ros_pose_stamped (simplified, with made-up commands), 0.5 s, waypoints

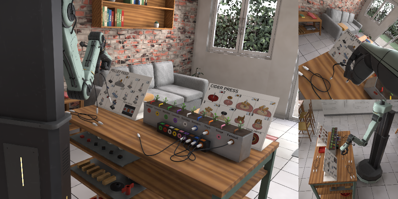R 670 56 1137, 3 14 -99, 98 -18 0, 0, tips 22 46 129, 25 61 131, 9 54 75, -13 52 67. Base. Camera -909 -567 1468, 94 18 -28, 20 -98 5
pose: {position: {x: 0.6697, y: 0.0563, z: 1.1366}, orientation: {x: -0.765, y: -0.641, z: -0.055, w: 0.044}}
gripper: {position: 0.0000}
thumb: {thumb_x: 0.0224, thumb_y: 0.0455, thumb_z: 0.1295}
index: {index_x: 0.0252, index_y: 0.0615, index_z: 0.1314}
middle: {middle_x: 0.0085, middle_y: 0.0541, middle_z: 0.0754}
ring: {ring_x: -0.0133, ring_y: 0.0521, ring_z: 0.0674}
base: {forward: 0.0000, left: 0.0000, turn_left: 0.000}

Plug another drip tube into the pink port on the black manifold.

pose: {position: {x: 0.6696, y: 0.0563, z: 1.1367}, orientation: {x: -0.767, y: -0.638, z: -0.058, w: 0.045}}
gripper: {position: 0.0006}
thumb: {thumb_x: 0.0236, thumb_y: 0.0559, thumb_z: 0.1242}
index: {index_x: 0.0276, index_y: 0.0515, index_z: 0.1250}
middle: {middle_x: 0.0085, middle_y: 0.0537, middle_z: 0.0747}
ring: {ring_x: -0.0133, ring_y: 0.0521, ring_z: 0.0675}
base: {forward: 0.0001, left: 0.0000, turn_left: 0.000}
